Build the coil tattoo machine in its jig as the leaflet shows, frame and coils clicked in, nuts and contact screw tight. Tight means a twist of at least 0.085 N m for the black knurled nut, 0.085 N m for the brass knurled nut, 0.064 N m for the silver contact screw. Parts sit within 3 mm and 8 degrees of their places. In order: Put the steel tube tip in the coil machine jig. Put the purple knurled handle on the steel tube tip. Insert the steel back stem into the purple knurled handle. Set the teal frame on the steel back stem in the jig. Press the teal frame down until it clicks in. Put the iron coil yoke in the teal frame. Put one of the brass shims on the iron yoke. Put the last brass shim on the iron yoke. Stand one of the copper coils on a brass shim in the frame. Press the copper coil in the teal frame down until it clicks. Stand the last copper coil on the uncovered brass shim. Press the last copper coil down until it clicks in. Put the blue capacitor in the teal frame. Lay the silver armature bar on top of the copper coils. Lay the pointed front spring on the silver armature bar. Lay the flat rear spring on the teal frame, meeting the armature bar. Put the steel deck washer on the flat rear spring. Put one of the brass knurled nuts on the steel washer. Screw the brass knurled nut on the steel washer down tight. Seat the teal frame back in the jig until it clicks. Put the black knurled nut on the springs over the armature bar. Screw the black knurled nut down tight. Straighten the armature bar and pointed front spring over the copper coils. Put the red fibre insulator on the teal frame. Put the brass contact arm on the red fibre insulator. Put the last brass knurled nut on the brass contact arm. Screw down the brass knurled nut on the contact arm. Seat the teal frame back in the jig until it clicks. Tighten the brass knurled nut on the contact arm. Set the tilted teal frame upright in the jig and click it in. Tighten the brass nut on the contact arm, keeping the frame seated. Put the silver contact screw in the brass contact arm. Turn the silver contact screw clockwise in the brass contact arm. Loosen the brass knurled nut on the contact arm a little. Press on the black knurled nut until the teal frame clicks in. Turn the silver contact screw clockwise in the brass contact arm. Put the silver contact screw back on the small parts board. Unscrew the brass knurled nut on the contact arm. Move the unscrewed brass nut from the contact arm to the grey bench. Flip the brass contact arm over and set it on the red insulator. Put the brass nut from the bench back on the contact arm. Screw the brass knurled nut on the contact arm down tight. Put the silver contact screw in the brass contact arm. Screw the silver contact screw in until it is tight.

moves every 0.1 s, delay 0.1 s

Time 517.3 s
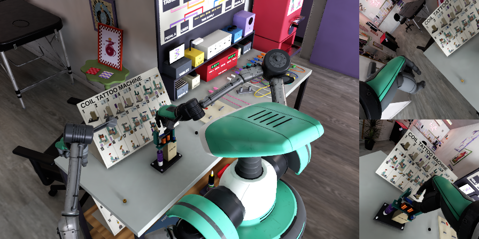C541 R480716492482597515427477564013t517526625i516565626m506543574r490540566l479539560e582648502 L420687422500600498562499421010t515470624i515434626m507456574r490460566l479461560e438689336

R500487499t498505499
R501486499t497509499
R500486500t497509499
R500488500
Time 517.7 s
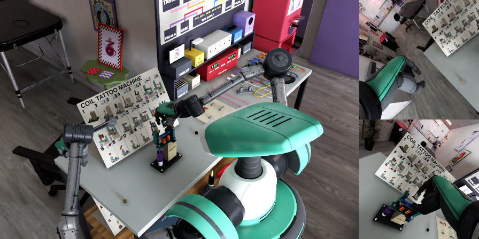C541 R480711492482597515427476564014t516525625i516565626m506543574r490540566l479539560e584647501 L420687422500600498562499421010t515470624i515434626m507456574r490460566l479461560e438689336

R500493500
hold
R500499500t500501500
hold
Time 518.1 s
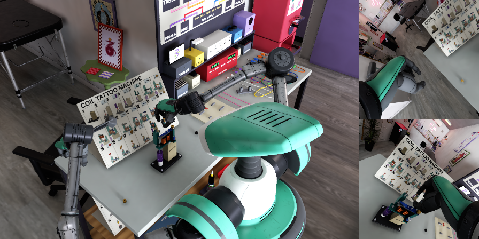C541 R480708492482597515427476564011t515528625i516565626m506543574r490540566l479539560e585646500 L420687422500600498562499421010t515470624i515434626m507456574r490460566l479461560e438689336

hold
R505497506500499499500t500499500i499502500
R511496513499498498500
R521502524498496497500
R529511532497494497500
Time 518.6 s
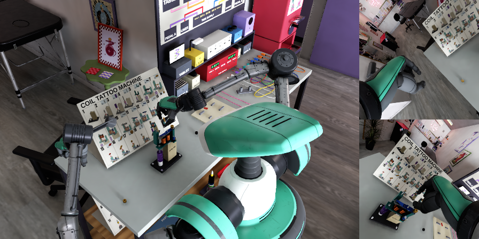C541 R483707495483598514425478563012t515528625i515566626m506543574r490540566l479539560e588647501 L420687422500600498562499421010t515470624i515434626m507456574r490460566l479461560e438689336

R535516538497493496500
R537518540497493495500
R536519540497493495500
R534521539497493495500
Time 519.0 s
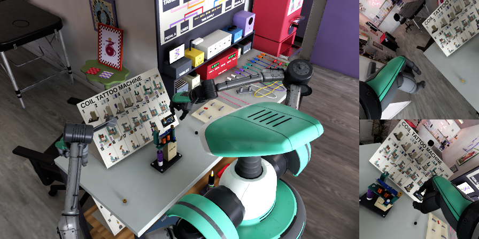C541 R497714510487599508419485556012t515527625i515567626m506543574r490540566l479539560e606660504 L420687423500600498562499421010t515470624i515434626m507456574r490460566l479461560e438689336

R531528535498493495500
R527536531498494496500
R523544526498496496500
R520547523498497497500
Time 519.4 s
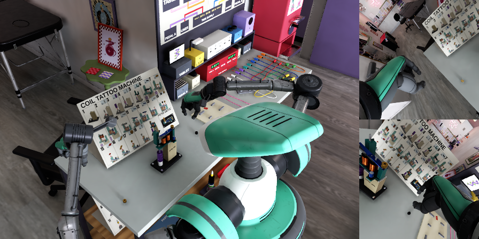C541 R510728525493600503413492549012t515527625i515567626m506543574r490540566l479539560e619678502 L420687422500600498562499421010t515470624i515434626m507456574r490460566l479461560e438689336

R518548520499496497500
R516546519499496498500
R512539514
R508530508500499499500
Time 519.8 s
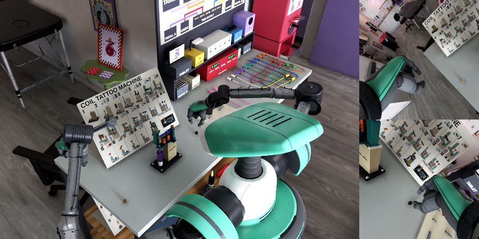C541 R517747532496600501411496545013t515527625i515567626m506543574r490540566l479539560e622683501 L420687422500600498562499421010t515470624i515434626m507456574r490460566l479461560e438689336

R504517503
R501506501
hold
hold
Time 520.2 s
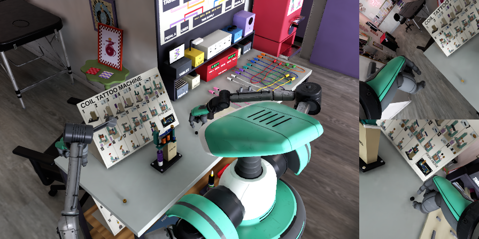C541 R518751533497600501410496544013t515527625i515567626m506543574r490540566l479539560e621683502 L420687422500600498562499421010t515470624i515434626m507456574r490460566l479461560e438689336

hold
R499507500
R498515500499500501500
R498518500e494498505
R500515500e495501503
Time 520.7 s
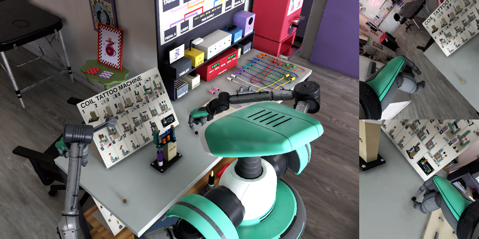C541 R517755533496600501410496544013t515527625i515567626m506543574r490540566l479539560e620682502 L420687422500600498562499421010t515470624i515434626m507456574r490460566l479461560e438689336

R500509500e498500502
Re499500501
R500500500
Rt501504500i501495500
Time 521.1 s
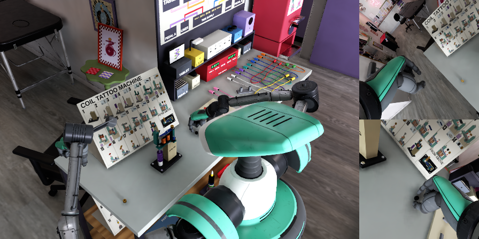C541 R517758533496600500410496544012t515527625i515567626m506543574r490540566l479539560e619682503 L420687422500600498562499421010t515470624i515434626m507456574r490460566l479461560e438688336

Rt501506500i501493500
Rt500506500i501493500
Rt500505500i501493500
Rt500505500i501493500
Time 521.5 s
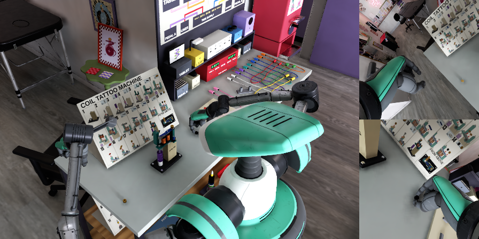C541 R517758533496600500410496544004t515532625i516560626m506543574r490540566l479539560e619682503 L420687422500600498562499421010t515470624i515434626m507456574r490460566l479461560e438689336

Rt500502499i500496499
Rt501507498i501493497m500500499r500500499l500500499
Rt501510497i501490496m500500497r500500497l501500497
Rt501510497i501491497
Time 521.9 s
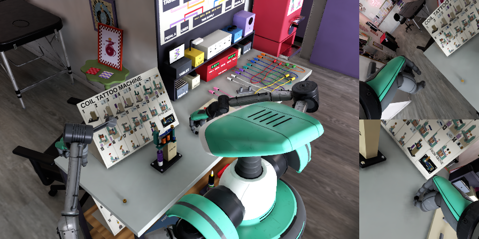C541 R517758533496600500410496544003t515533625i516557626m506543573r490540566l479539559e619682503 L420687422500600498562499421010t515470624i515434626m507456574r490460566l479461560e438689336

Rt500511497i501491497m500500497r500500497l501501497
Rm500500497r500500497l501500497
Ri502490497m500500497
Rt501510497m500500497r500500497l500500498
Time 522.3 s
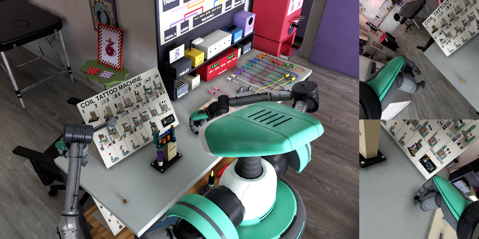C541 R517758533496600500410496544002t515534625i516558626m506544569r490540562l479540555e619682503 L420687422500600498562499421010t515470624i515434626m507456574r490460566l479461560e438689336

hold
Rm500500497r500501497l500500498
hold
R500500501m500500497r500501498l500501498
hold
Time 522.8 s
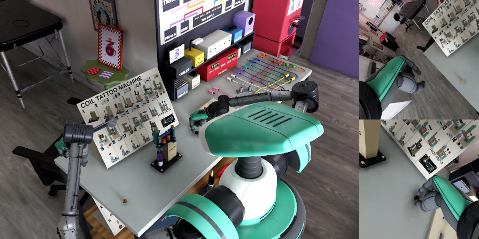C541 R517758533496600500410496544002t515534624i516558626m507544565r490541558l479540553e619682503 L420687422500600498562499421010t515470624i515434626m507456574r490460566l479461560e438689336

hold
Rm500501499r499501499l500501499
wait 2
R500494500
R500487500
